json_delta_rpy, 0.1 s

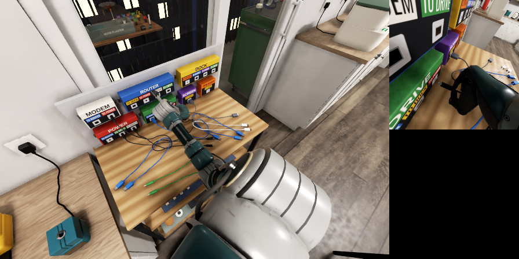R 532 -461 44, 34 -7 -94, -22 -97 0, 0, tips 17 38 107, 19 53 108, 6 46 62, -10 43 56, -22 42 51. Base. Head -52 52. Camera 99 -63 672, 38 -48 -79, -78 -62 0

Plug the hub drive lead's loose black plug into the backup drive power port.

{"arm": {"position": {"x": 1.2, "y": -0.7, "z": -0.2}, "rotation": {"roll": 0.2, "pitch": 1.1, "yaw": -1.2}}}
